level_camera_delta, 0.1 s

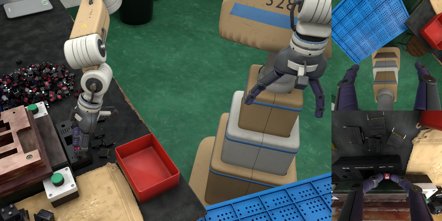R -250 672 535, -36 92 -16, 40 0 -92, 15, tips 0 -16 146, 0 16 146. L 260 456 478, 0 100 0, -96 0 27, 126, tips 0 75 146, 0 -74 147. Camera 726, 0 70 71, 100 0 0

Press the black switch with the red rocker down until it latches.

R500500500500500500503t500499500i500501500 L500500500500500500500
